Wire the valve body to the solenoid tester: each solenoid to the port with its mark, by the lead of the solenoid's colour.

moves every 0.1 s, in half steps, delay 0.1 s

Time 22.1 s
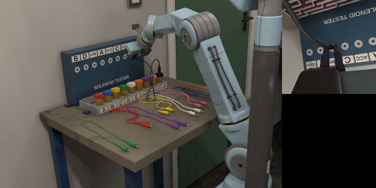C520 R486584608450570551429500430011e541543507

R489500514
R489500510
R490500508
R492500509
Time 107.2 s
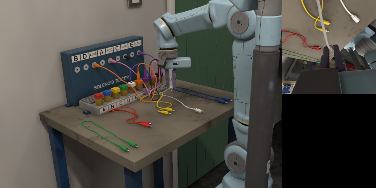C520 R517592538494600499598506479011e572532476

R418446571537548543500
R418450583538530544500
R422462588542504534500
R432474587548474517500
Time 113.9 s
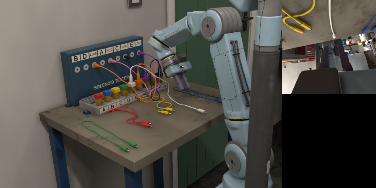C520 R537605547541575448578500563021e557539509

R513508492493500493500
R504506498
hold
hold
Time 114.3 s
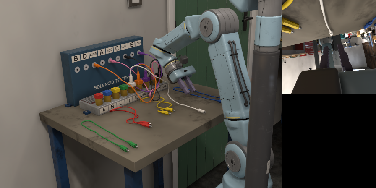C520 R540607546544571445578500563021e557540510

hold
R502502497500500500497
R508510491
R520526477
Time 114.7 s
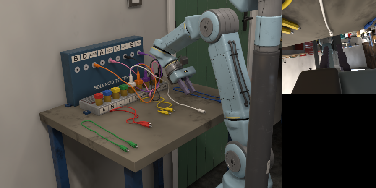C520 R540608545544571445578500563018e557540509

R529540462500498500500
R532546459
R528546464
R521540478
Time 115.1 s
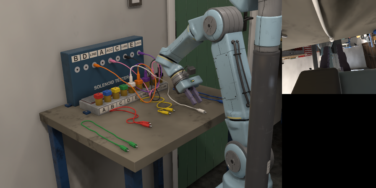C520 R547617537545571445577500563018e559538506

R513530487
R506518494
hold
R500502500
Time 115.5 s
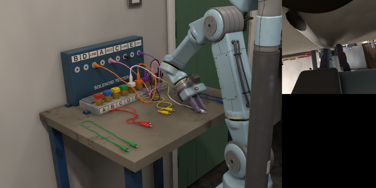C520 R548621535545571445577500563018e559538506

hold
hold
R500502500500500500482
hold
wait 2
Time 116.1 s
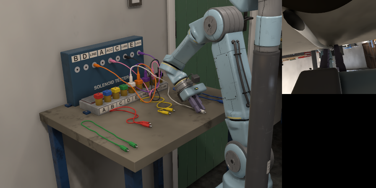C520 R548621535545571445577500563012e559538506

hold
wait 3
R500500500
R500496500
R499482502502502501500
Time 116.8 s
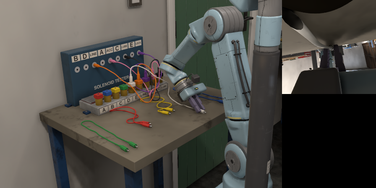C520 R548621535545571445577500563011e559538506

R500464504504506500500
R496446514516518498500
R491434525527534496500
R487428539542556494500
